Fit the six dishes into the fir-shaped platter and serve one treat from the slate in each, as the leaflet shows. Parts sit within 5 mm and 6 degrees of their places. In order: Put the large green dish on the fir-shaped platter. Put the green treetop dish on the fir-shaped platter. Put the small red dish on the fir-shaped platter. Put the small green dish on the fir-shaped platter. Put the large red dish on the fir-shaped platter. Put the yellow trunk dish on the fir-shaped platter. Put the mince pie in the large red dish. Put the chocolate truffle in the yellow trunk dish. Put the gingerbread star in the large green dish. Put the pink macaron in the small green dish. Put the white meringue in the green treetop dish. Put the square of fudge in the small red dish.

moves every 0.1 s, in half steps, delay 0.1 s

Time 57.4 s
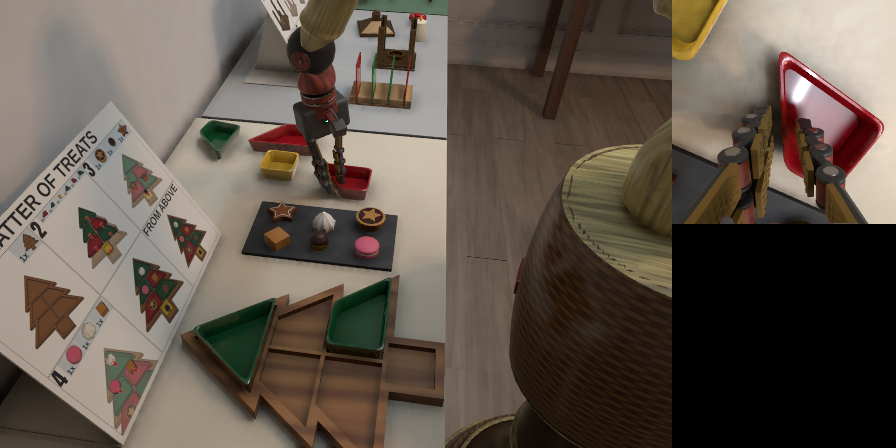C540 R501663483513599506589486542020e539507444

hold
hold
R502496501
hold
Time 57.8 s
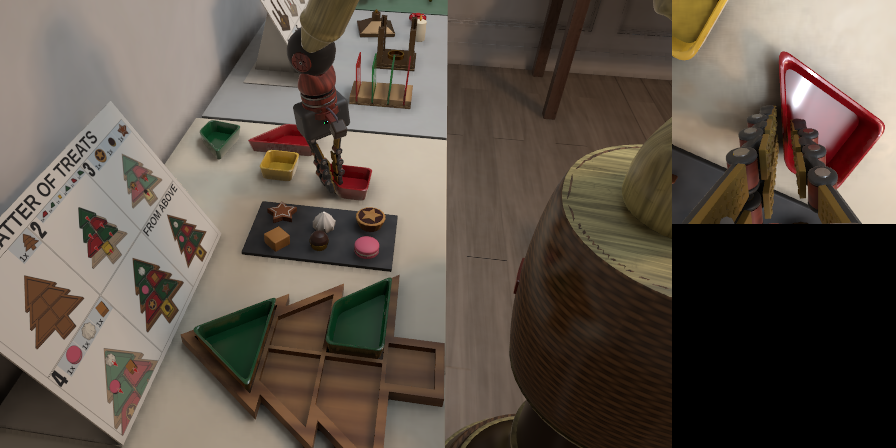C540 R501663483513599506589486542004e539507444

hold
R501496498
hold
hold
R501488498
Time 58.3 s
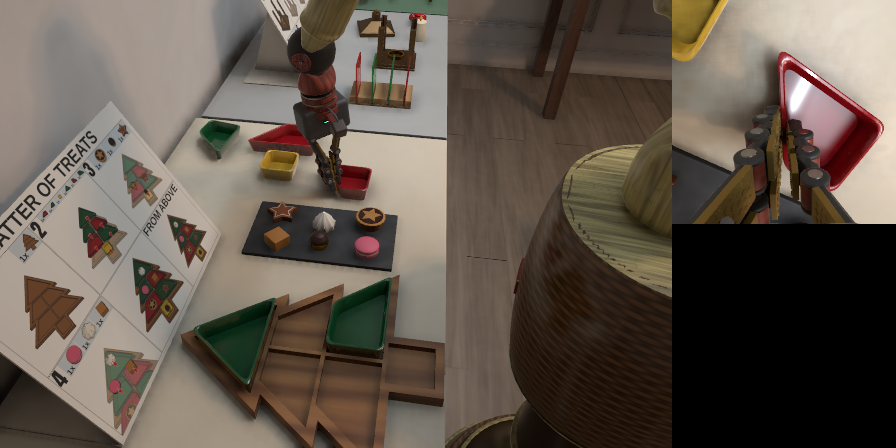C540 R501663483513599506589486542003e539507444

R501474498
R501448489500502500500
R498422472500508500500
R492422442500520500500
